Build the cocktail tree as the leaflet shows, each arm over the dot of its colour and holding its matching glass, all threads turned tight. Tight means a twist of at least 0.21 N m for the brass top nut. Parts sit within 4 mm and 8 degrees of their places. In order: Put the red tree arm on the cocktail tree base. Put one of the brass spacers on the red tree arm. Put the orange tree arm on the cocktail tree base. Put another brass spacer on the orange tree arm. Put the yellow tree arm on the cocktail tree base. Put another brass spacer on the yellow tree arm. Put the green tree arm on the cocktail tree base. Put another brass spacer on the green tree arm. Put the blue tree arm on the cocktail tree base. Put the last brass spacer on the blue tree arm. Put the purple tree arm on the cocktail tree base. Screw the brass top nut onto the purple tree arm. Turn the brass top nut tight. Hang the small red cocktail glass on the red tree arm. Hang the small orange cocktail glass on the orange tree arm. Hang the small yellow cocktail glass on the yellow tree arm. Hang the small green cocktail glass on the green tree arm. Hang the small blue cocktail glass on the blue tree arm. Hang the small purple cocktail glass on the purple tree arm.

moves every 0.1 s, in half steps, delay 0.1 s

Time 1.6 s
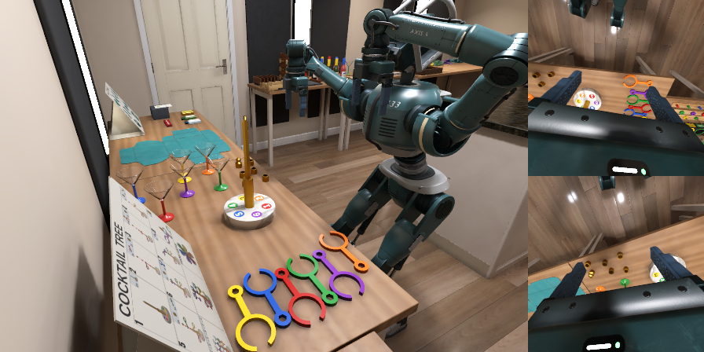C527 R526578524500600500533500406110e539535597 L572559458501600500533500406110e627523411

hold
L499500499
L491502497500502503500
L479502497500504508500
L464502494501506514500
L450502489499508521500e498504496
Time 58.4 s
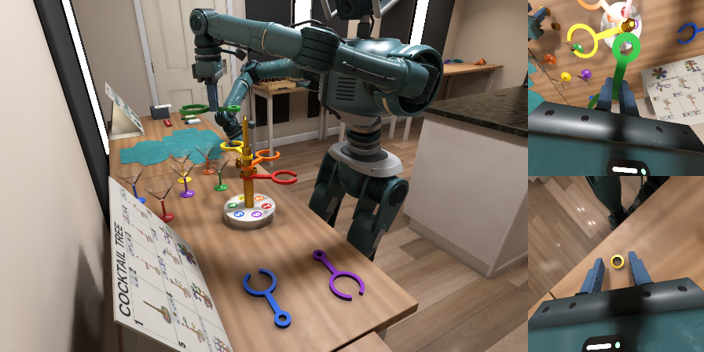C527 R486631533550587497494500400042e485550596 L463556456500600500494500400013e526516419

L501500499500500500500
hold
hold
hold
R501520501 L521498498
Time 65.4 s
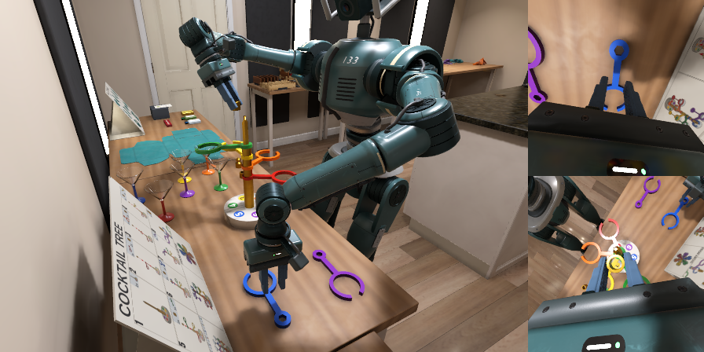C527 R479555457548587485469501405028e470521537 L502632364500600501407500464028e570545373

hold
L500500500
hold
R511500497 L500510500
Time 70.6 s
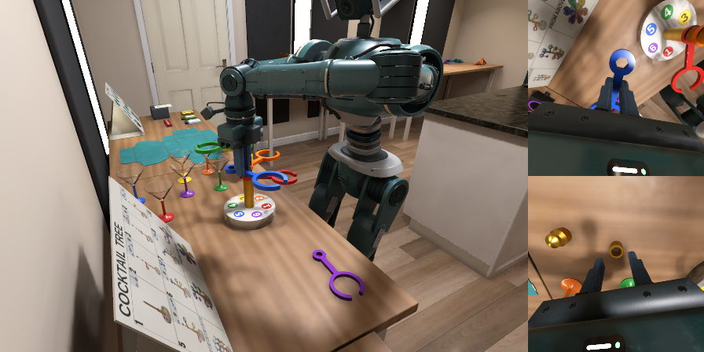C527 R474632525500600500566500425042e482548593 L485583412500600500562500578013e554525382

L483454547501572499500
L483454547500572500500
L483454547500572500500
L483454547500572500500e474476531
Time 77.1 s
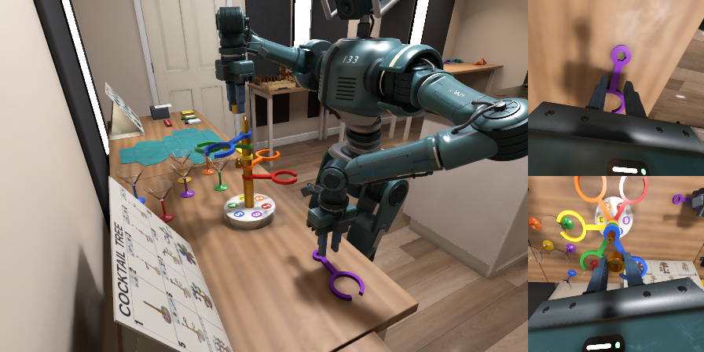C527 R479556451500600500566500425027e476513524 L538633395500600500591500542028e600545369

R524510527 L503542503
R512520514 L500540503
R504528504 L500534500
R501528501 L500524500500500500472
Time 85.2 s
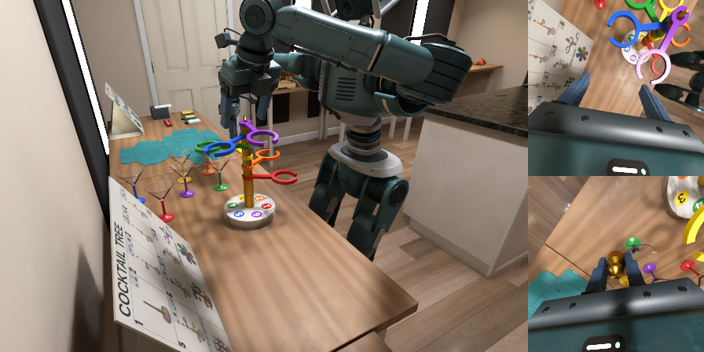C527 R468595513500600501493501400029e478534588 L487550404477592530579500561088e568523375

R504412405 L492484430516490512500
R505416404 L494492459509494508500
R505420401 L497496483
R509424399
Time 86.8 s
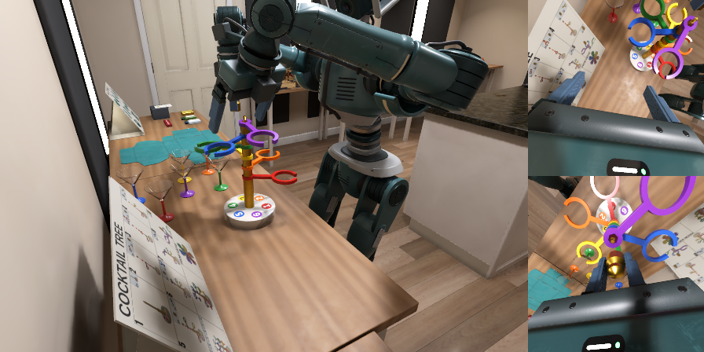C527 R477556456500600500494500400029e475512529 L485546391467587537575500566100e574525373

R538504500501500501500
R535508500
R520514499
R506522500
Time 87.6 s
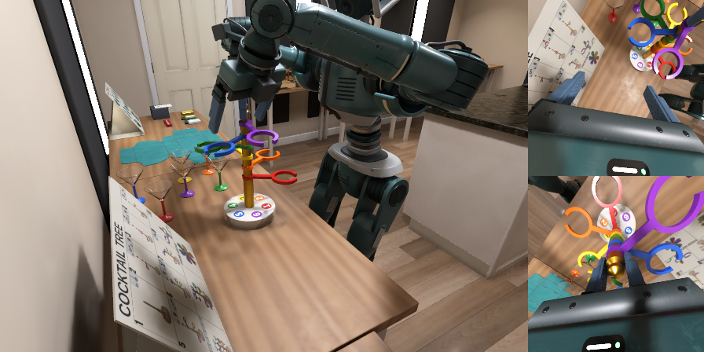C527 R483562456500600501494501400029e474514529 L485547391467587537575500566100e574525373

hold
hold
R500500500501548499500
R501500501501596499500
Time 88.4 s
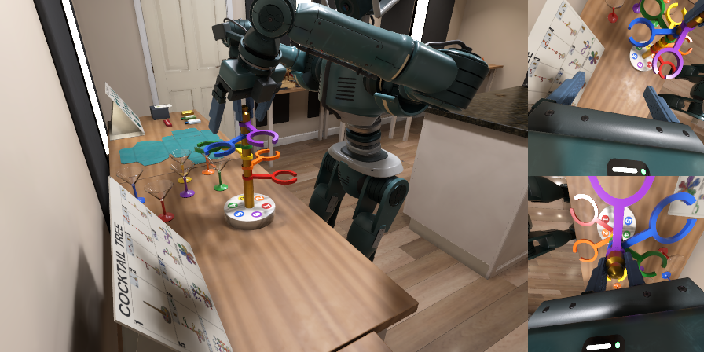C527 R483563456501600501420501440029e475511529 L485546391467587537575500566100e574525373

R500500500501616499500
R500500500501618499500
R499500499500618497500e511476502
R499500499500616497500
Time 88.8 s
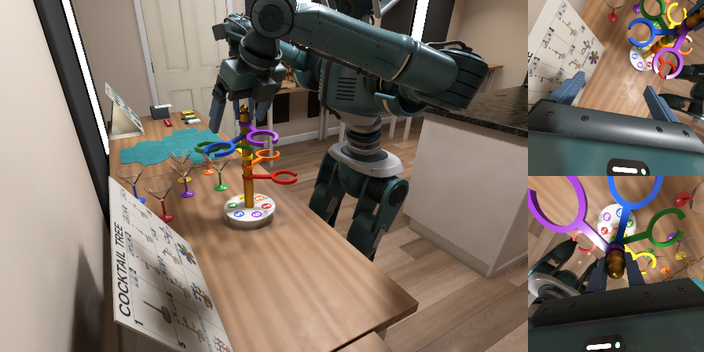C527 R484563456501600500402501521029e477506530 L485546391467587537575500566100e574525373

R499500499500616497500
R499500499499616499500
R499500499499618499500
R499500499499618499500e520468499
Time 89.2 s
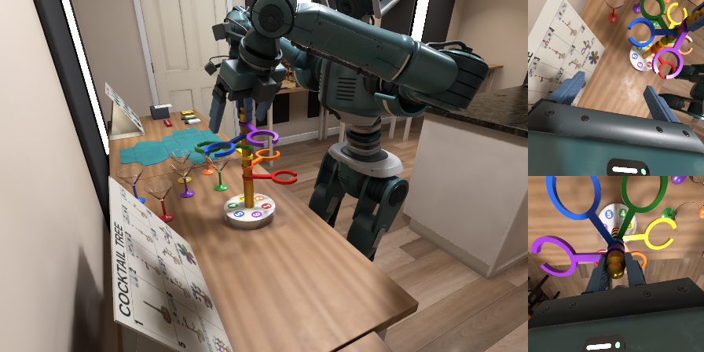C527 R484563456501600499451501587029e480501530 L485546391467587537575500566100e574525373

R499500499499616499500
R497502500500616500500 L500500500
R497502500500616500500
R497502500500616500500
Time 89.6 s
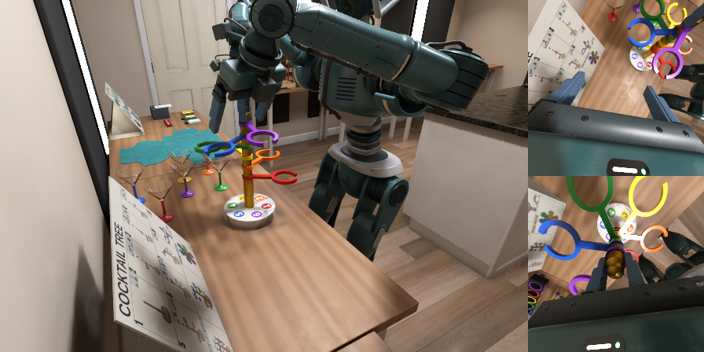C527 R484563456500600499524501597029e484495529 L485546391467587537575500566100e574525373

R497502500500618500500
R497502500500610500500
R497502500501570501500
hold
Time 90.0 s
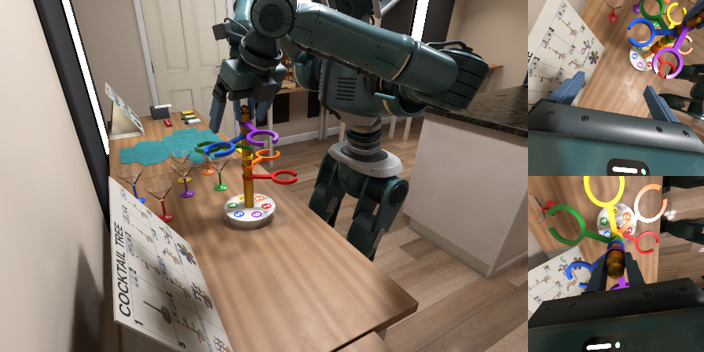C527 R484563455499600499591501541029e489489528 L486546391467587537575500566100e574525373

hold
hold
R500500500500500500500
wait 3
R499502501500498500511
R499502501499490501500
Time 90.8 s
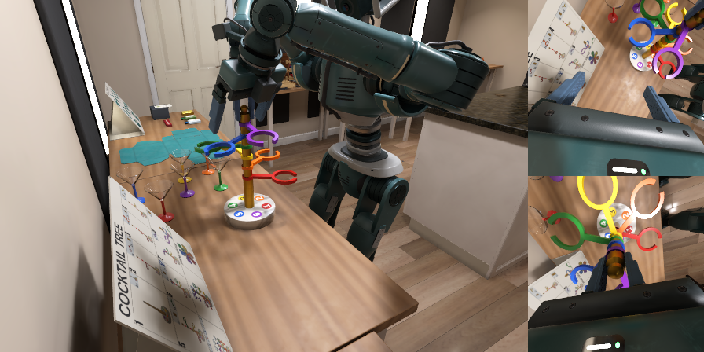C527 R484563455499600499593501537029e490488527 L485546391467587537575500566100e574525373

R499502501499450501500
R500500500500408500500
R500500500501386501500
R500500500500382500500
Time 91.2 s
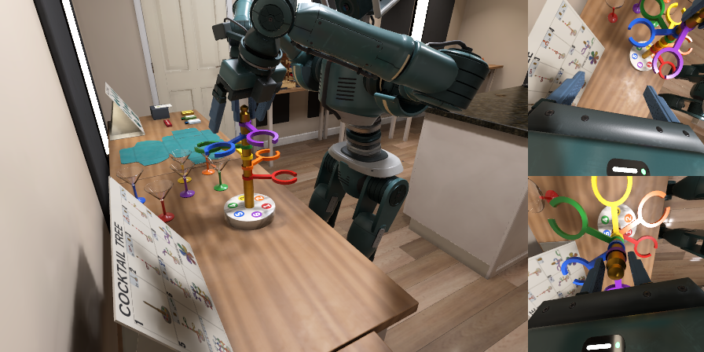C527 R483563456499600499575501566040e487491529 L485546391467587537575500566100e574525373

R500500500500380500500
R500500500500380500500
R501500499499380501500e482526502
R500500500499380501500
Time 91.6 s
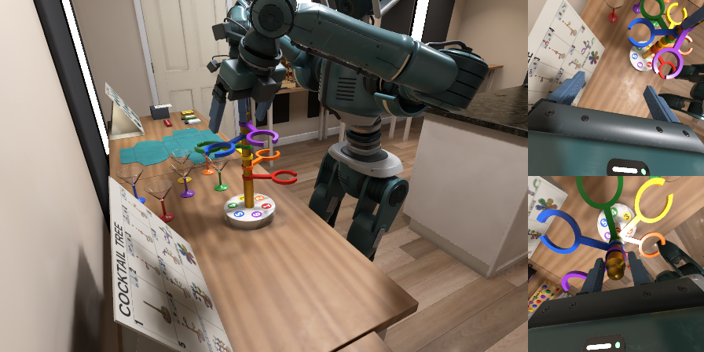C527 R483563456500600499497501600040e481498530 L485546391467587537575500566100e574525373

R501500501500380500500
R500500500500380500500
R500500500500380500500
R500500500500380500500e491522497
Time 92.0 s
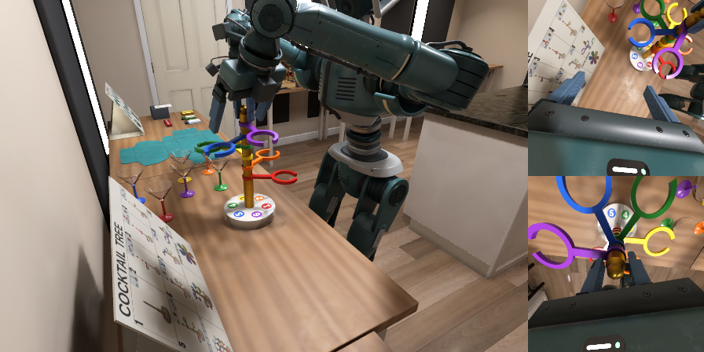C527 R484563456501600499421502562040e478504530 L485546391467587537575500566100e574525373

R501500501500380500500
R500500500499380501500
R499500501499380501500
R500500500500382500500
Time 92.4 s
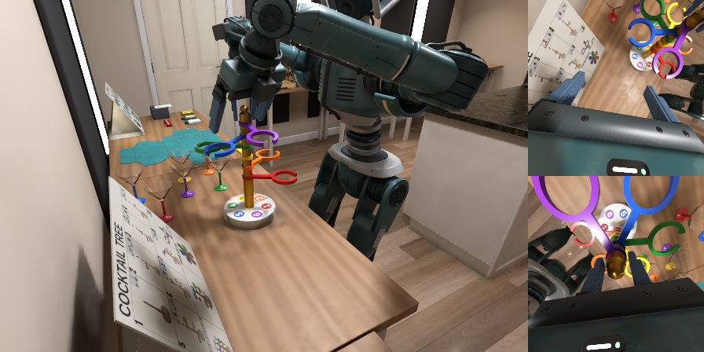C527 R484563456501600501402501478040e476509529 L485546391467587537575500566100e574525373

R500500500500380500500e494516495
R500502500500380500500
R500500500499380501500
R500500500500380500500
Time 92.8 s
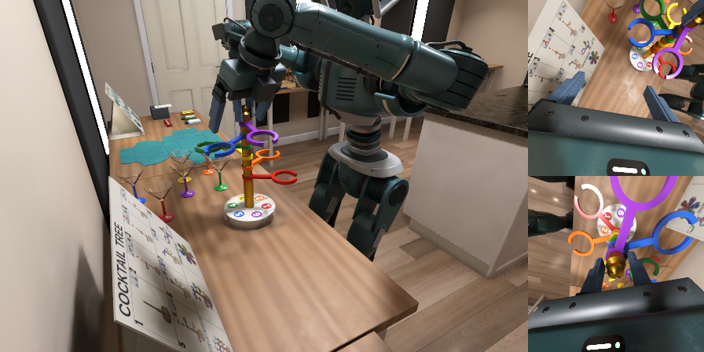C527 R483563456500600501454501411040e474513529 L485546391467587537575500566100e574525373

R500500500500380500500
R500502500500380500500e497512497
R500500500499380501500
R500500500499380501500
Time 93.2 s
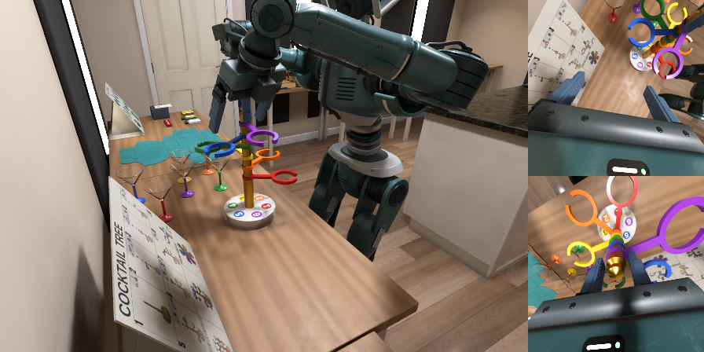C527 R483564456499600501539501408040e473517528 L485547391467587537575500566100e574525373

R500500500500380500500
R500500500500388500500
R499500499500430500500
R500500500500474500500
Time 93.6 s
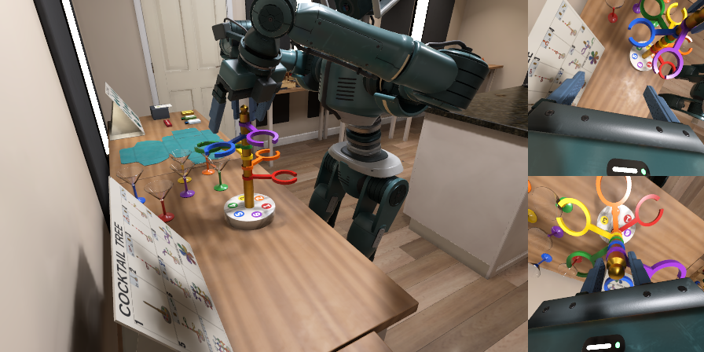C527 R483563456499600500595501469040e472521528 L485546391467587537575500566100e574525373

R500500500500496500500
hold
R500500500500500500460
R500498500
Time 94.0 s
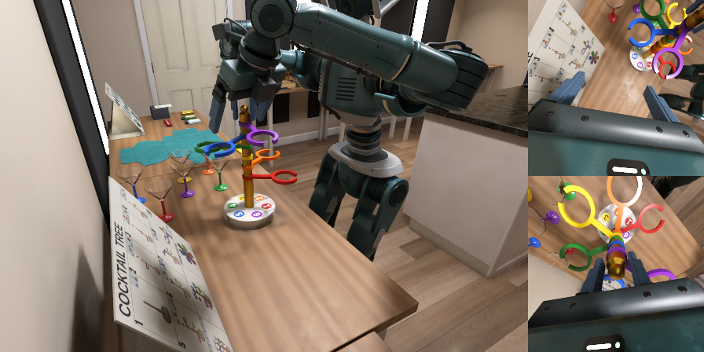C527 R483563456499600500598501481040e472521528 L485546391467587537575500566100e574525373

R501496499500508500500
R501498499501550501500
R500498500501594501500e506480500
R500498500500616500500
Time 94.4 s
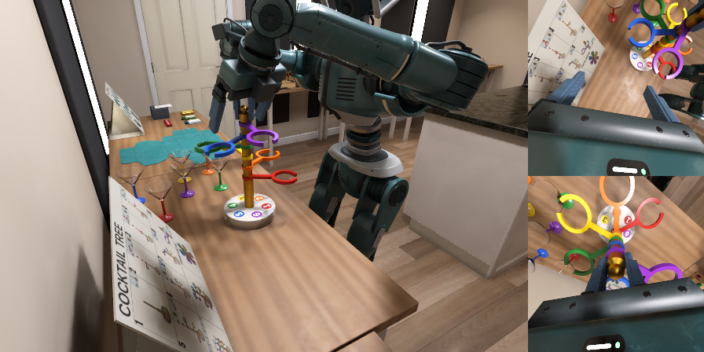C527 R484563456499600501591501458030e472521528 L485546391467587537575500566100e574525373

R500498500500620500500
R500498500500620500500
R500498500501620499500
R500498500501620499500e507476501
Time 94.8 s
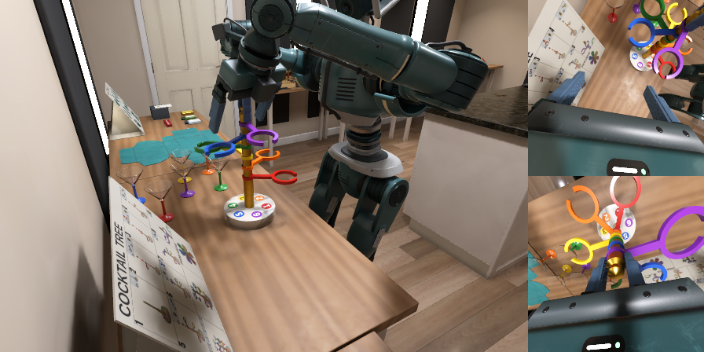C527 R484563456499600501526501403030e473517528 L485546391467587537575500566100e574525373

R500498500501620499500
R500498500503620500500
R500498500503620500500
R500498500501620499500
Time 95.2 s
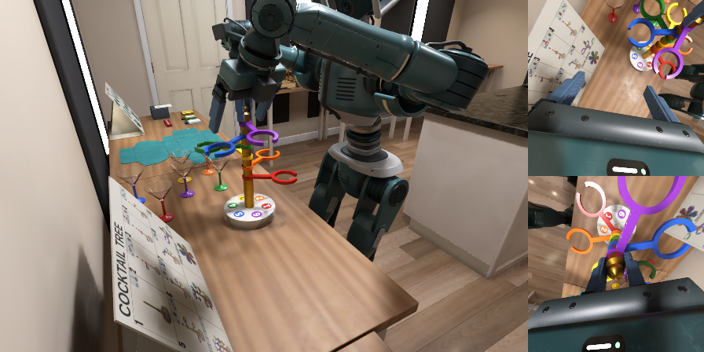C527 R484563455501600501443501418030e474513529 L485546391467587537575500566100e574525373

R500498500501620499500
R500498500501620499500e510474504
R500498500501620499500
R500498500501620499500
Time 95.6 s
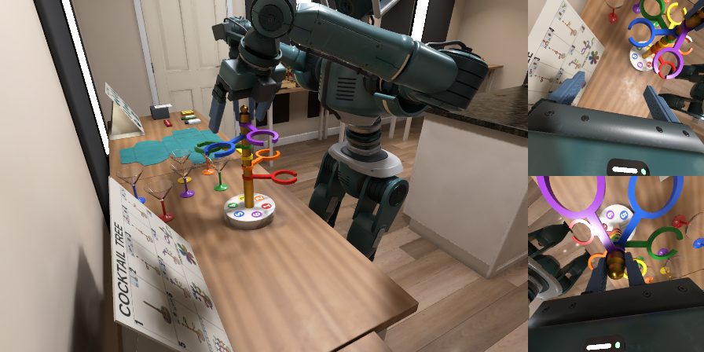C527 R484563455501600500400501492030e476509529 L485546391467587537575500566100e574525373

R500498500500620497500
R501498499500620497500
R501498499500620497500e516470501
R501498499500620497500
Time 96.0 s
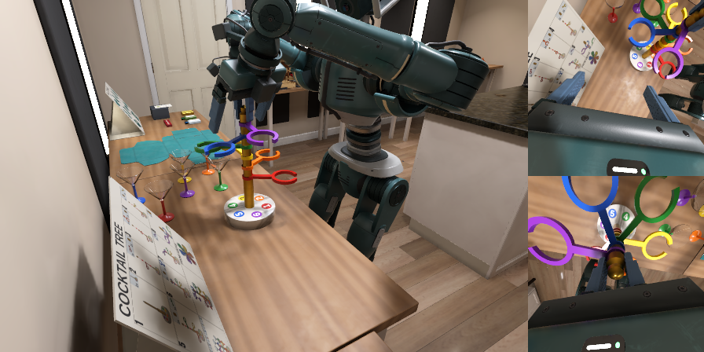C527 R483563455500600500430501571030e478504530 L485546391467587537575500566100e574525373

R501498499499620499500
R501498499499620499500
R501498499499620499500
R501498499499620499500
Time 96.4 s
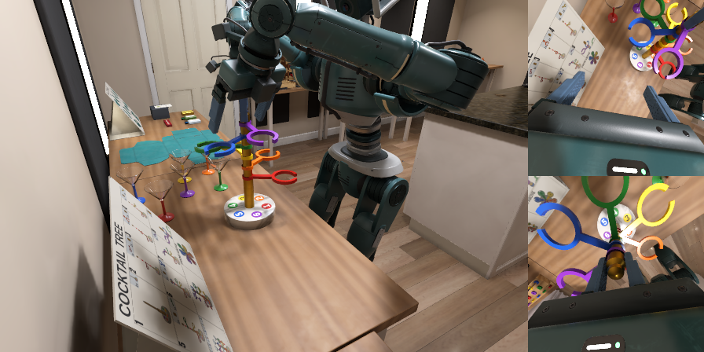C527 R483563456500600499510501599030e482497530 L485546391467587537575500566100e574525373

R501498499497620500500e530464495
R500498497499620501500
R500498497499612501500
R500498497499572501500
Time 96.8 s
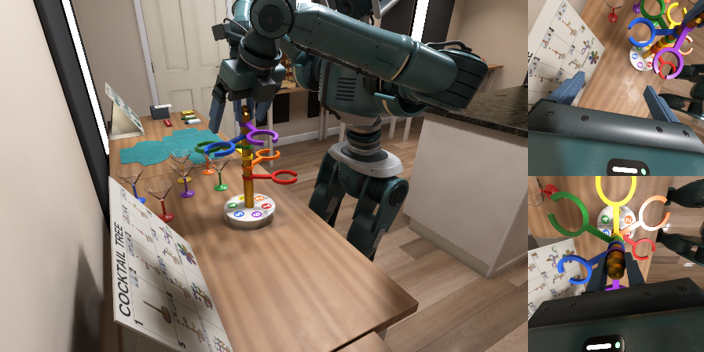C527 R483563456499600499583501556030e488491528 L485546391467587537575500566100e574525373

hold
R500498497499504501500
hold
R500498497499498501511
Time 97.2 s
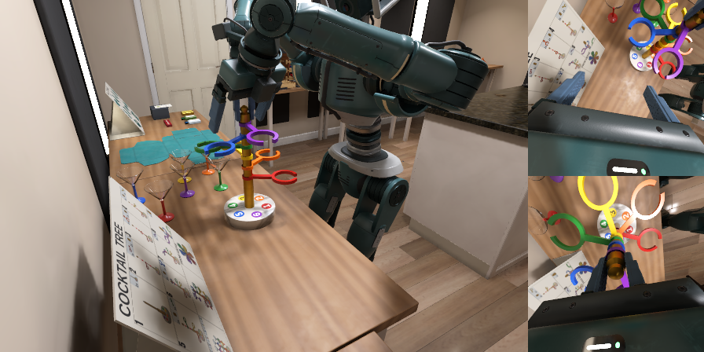C527 R483563456499600500593501536030e490488527 L485546391467587537575500566100e574525373

hold
R500500500500490500500
R499500501500450500500
R499500501500408500500
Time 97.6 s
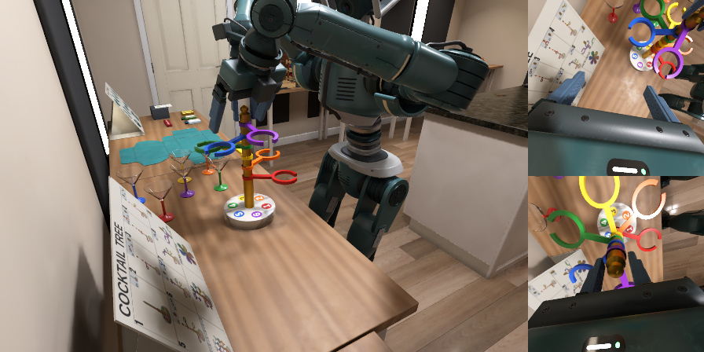C527 R484563455499600499590501543041e490488528 L485546391467587537575500566100e574525373

R500500500500386500500
R500500500500380500500
R500500500499380501500
R500500500499380501500e480526504
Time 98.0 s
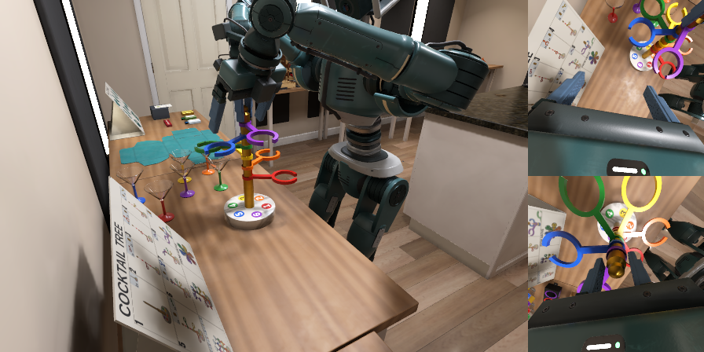C527 R483563455500600499529501596041e484495529 L485546391467587537575500566100e574525373

R500500500500380500500
R500500500500382500500
R501502501499382501500
R501502501499380501500
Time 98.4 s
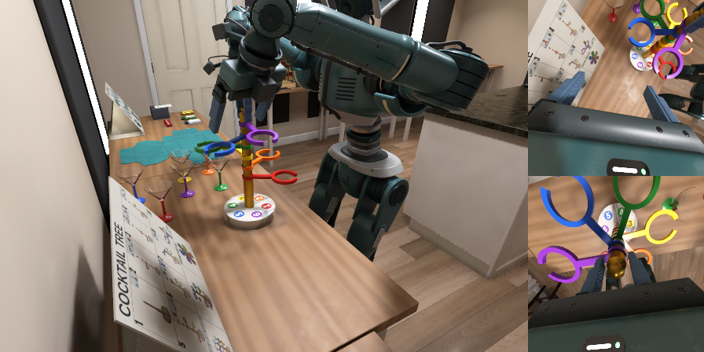C527 R484563455501600499455502589041e480501530 L485546391467587537575500566100e574525373

R500500500500380500500
R500500500500380500500e491520495
R500500500500380500500
R500500500499380501500
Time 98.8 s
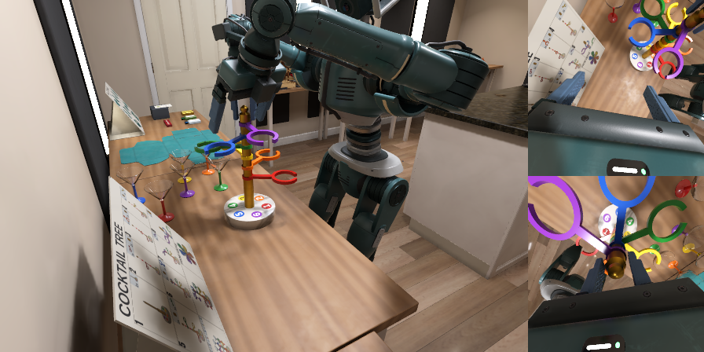C527 R484563455502600500401502511041e477507530 L485546391467587537575500566100e574525373

R500500500499380501500
R499500501500380500500
R499500501500380500500
R500500500500380500500e496514496
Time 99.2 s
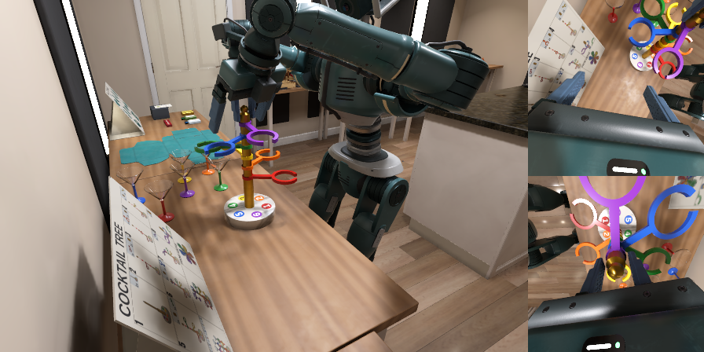C527 R483563456501600501428502431041e475512529 L485546391467587537575500566100e574525373

R500500500499382501500
R500500500499380501500
R500500500500380500500
R500502500500380500500
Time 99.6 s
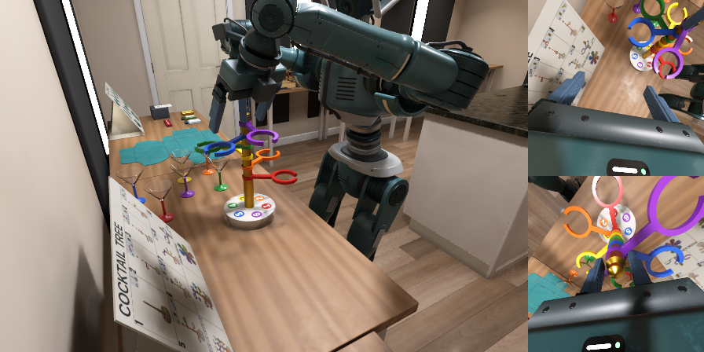C527 R483563456500600501507501400041e474516528 L485546391467587537575500566100e574525373

R500500500500380500500e497512500
R500500500499380501500
R500500500499380501500
R500500500500388500500
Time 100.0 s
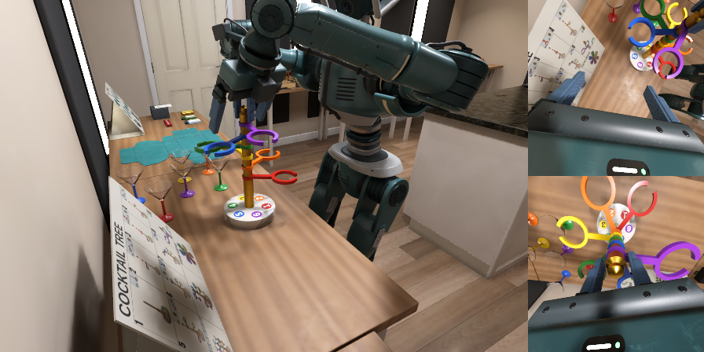C527 R483563455499600500581501442041e473519528 L485546391467587537575500566100e574525373

R500500500500430500500
R500500500500472500500
hold
hold
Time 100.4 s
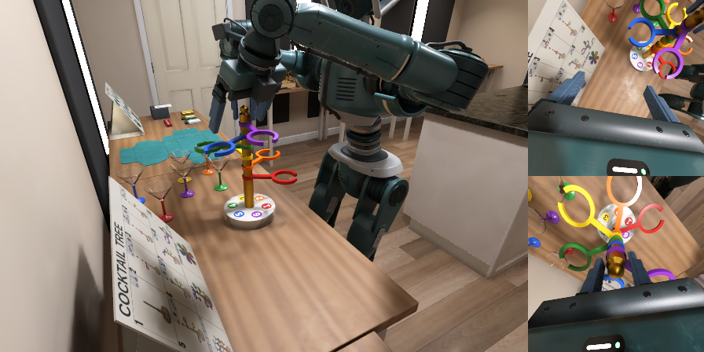C527 R483563456499600500598501481041e472521528 L485546391467587537575500566100e574525373

R500500500500502500460
hold
R501500499
hold
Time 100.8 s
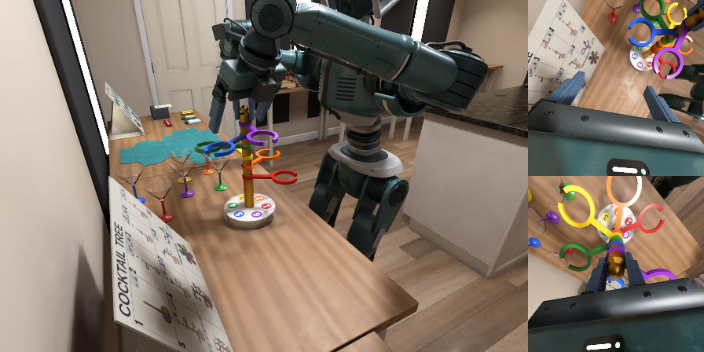C527 R483563456499600500598501480030e472521528 L485546391467587537575500566100e574525373

R499500499500508500500
R499500499500548500500
R499500499500592500500e504482501
R500500500500616500500
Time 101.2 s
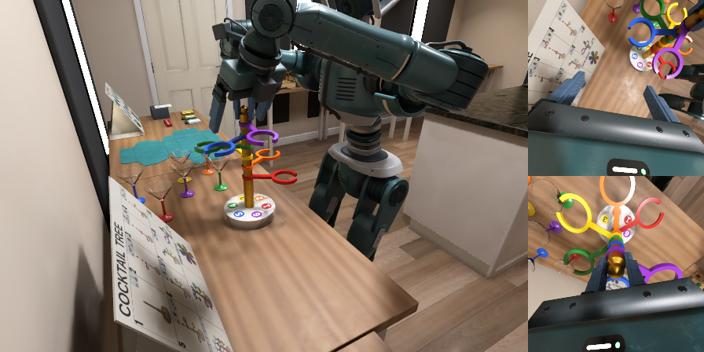C527 R483563456499600500591501458030e472521528 L485546391467587537575500566100e574525373

R500500500500620500500
R500500500501620499500
R500500500501620499500
R500500500501620499500
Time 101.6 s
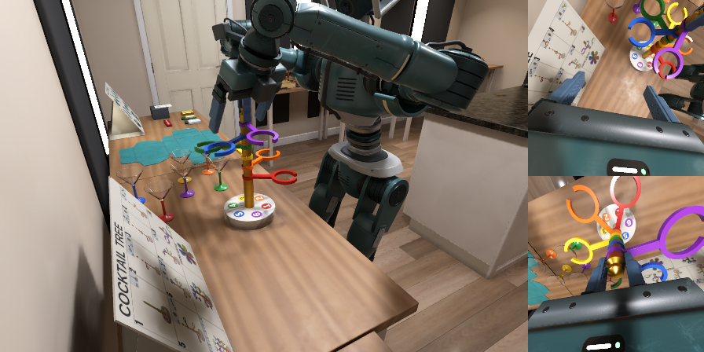C527 R484563456499600501527501404030e473517528 L485546391467587537575500566100e574525373

R500500500501620499500e507478501
R500500500501620499500
R500500500501620499500
R500500500501622499500
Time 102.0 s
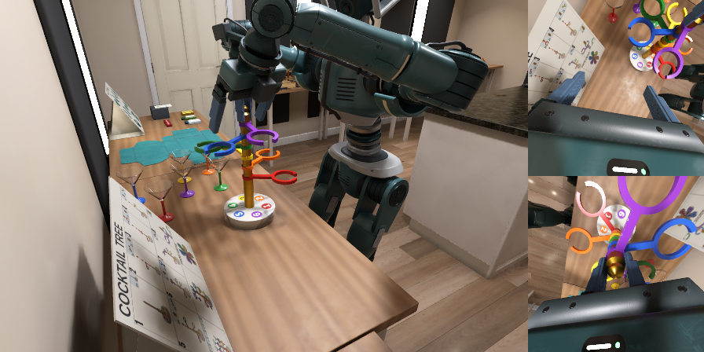C527 R484563456500600501443501418030e474513529 L485546391467587537575500566100e574525373

R501500499501622499500
R501500499501620499500e510474501
R501500499501620499500
R501500499500620497500
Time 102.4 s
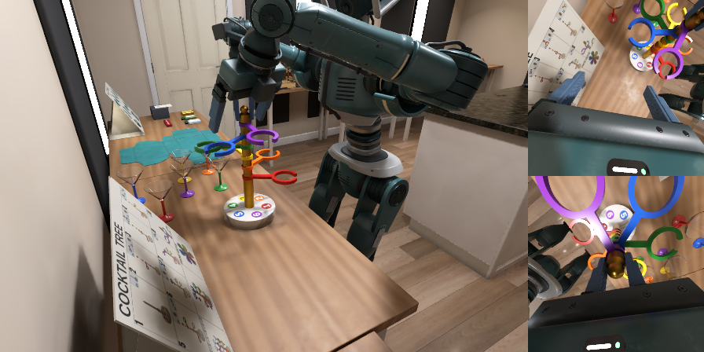C527 R483563455500600500400500492030e476509529 L485546391467587537575500566100e574525373

R501500499500620497500
R501500499500620497500
R501500499500620497500e514472502
R501500499500620497500
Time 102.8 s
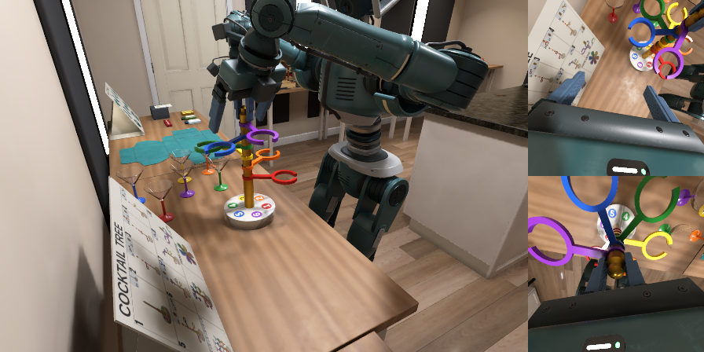C527 R483563456500600500430501572030e478504530 L485546391467587537575500566100e574525373

R500500497499620499500
R500500497499620499500
R500500497499620499500
R500500497499620501500
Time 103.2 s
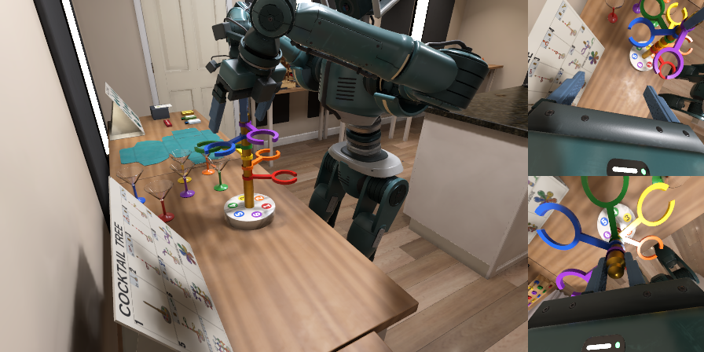C527 R483563456500600499510501599030e481498530 L485546391467587537575500566100e574525373

R500502497499620501500e528464493
R500502497499620501500
R500502497499612501500
R500502497499570501500
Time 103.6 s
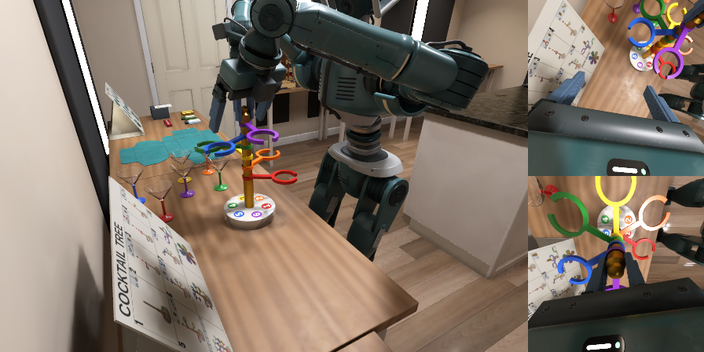C527 R483563456499600499583501556030e487491528 L485546391467587537575500566100e574525373

R500502497499526501500
hold
hold
R500500500500500500500
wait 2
